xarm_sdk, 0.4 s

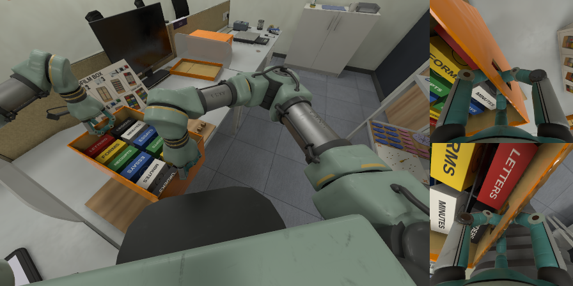R 333 43 201, 0 0 -100, -60 -80 0, 0, tips 0 -6 132, 5 3 133, -5 3 133. L 559 351 200, 0 0 -100, 59 81 0, 0, tips 0 6 133, 6 -3 133, -5 -3 133. Base. Head -10 52. Camera 100 -8 621, 60 -11 -79, -17 -98 0
right.set_servo_cartesian([333.3, 42.7, 200.5, -180.0, -0.2, -36.7])
right.set_gripper_position(0)
right.move_thumb(0.0, -6.0, 132.2)
right.move_index(4.8, 3.0, 132.9)
right.move_middle(-5.5, 2.9, 132.6)
left.set_servo_cartesian([558.8, 351.3, 200.2, -180.0, 0.2, 143.8])
left.set_gripper_position(0)
left.move_thumb(0.0, 6.0, 132.6)
left.move_index(5.6, -2.9, 133.1)
left.move_middle(-4.6, -3.0, 133.3)
base.move(0.0, 0.0, 0.0)
head.move(-10.0, 52.0)

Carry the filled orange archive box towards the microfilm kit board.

right.set_servo_cartesian([333.7, 41.8, 203.5, -179.8, -0.2, -36.8])
right.set_gripper_position(113)
right.move_thumb(0.0, 11.6, 116.9)
right.move_index(-18.4, -10.6, 107.2)
right.move_middle(17.4, -10.0, 107.5)
left.set_servo_cartesian([559.3, 350.8, 203.5, -180.1, 0.1, 143.8])
left.set_gripper_position(119)
left.move_thumb(0.0, -11.8, 116.8)
left.move_index(-18.0, 10.6, 107.3)
left.move_middle(18.8, 11.0, 106.5)
base.move(-54.2, 39.6, 0.0)
